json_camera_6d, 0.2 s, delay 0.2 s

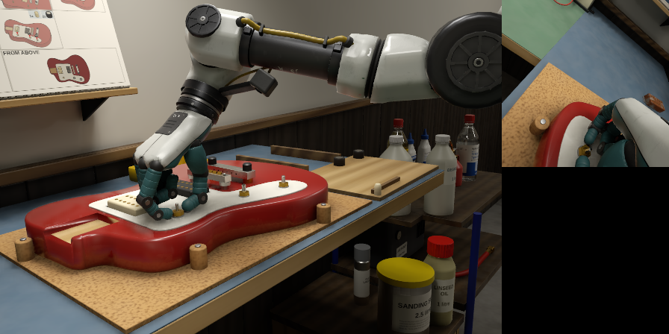R -97 66 618, 4 97 24, -73 19 -66, 7, tips 18 31 106, 18 63 108, 7 44 70, -10 41 62, -22 41 57. Base. Camera 258, -4 -97 -24
{"arm": {"position": [-0.097, 0.066, 0.618], "rotation": [0.683, 0.144, -0.716, -0.729, 0.195, -0.656], "gripper": 0.007, "thumb": [0.018, 0.031, 0.106], "index": [0.018, 0.063, 0.108], "middle": [0.007, 0.044, 0.070], "ring": [-0.010, 0.041, 0.062], "little": [-0.022, 0.041, 0.057]}, "base": [0.000, 0.000, 0.000]}

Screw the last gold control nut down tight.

{"arm": {"position": [-0.097, 0.065, 0.618], "rotation": [0.683, 0.146, -0.716, -0.729, 0.193, -0.656], "gripper": 0.001, "thumb": [0.008, 0.035, 0.106], "index": [0.028, 0.057, 0.107], "middle": [0.007, 0.044, 0.069], "ring": [-0.010, 0.041, 0.063], "little": [-0.022, 0.041, 0.057]}, "base": [0.000, 0.000, 0.000]}
